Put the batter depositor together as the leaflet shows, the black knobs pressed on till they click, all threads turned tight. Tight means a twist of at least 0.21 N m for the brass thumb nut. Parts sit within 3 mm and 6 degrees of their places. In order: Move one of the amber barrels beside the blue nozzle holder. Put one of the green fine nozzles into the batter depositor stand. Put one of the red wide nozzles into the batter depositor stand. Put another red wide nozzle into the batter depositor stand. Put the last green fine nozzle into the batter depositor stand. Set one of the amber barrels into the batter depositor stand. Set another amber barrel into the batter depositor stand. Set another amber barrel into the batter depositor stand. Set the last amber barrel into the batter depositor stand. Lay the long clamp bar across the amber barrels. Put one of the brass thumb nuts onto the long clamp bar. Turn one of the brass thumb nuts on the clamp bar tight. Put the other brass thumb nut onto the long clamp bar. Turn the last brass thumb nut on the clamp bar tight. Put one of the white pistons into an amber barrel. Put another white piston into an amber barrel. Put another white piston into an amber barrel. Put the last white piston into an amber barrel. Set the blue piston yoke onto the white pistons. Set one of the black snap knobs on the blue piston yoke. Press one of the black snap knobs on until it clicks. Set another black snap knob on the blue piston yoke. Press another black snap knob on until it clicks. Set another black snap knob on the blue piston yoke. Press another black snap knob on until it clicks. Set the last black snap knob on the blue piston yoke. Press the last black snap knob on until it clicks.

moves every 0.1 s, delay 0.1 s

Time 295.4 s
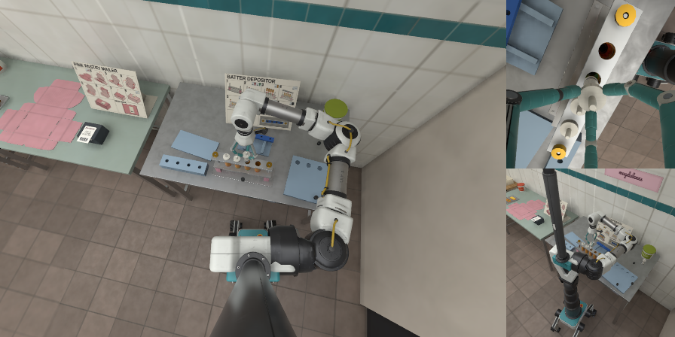C569 R490712350499600498470497405030t500480699i520512699m482511699e577655336 E500569

R500514497
R499520498
R499525499
R499529499
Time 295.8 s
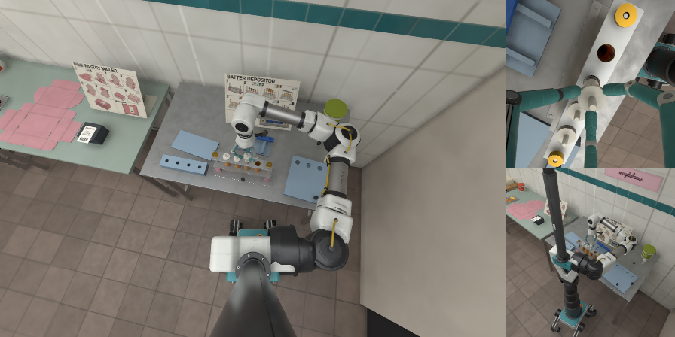C569 R490717349500600498470498405030t500480699i520512699m482511699e577657336 E500569

R499529499
R499525498
R499518498
hold
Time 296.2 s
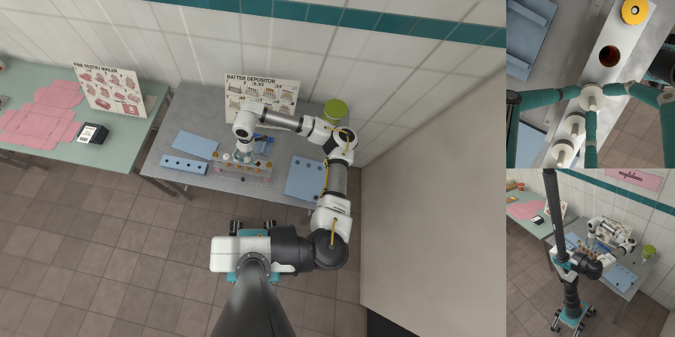C569 R490726349500600498470498405030t500480699i520512699m482511699e577662336 E500569

R499504499
hold
hold
hold
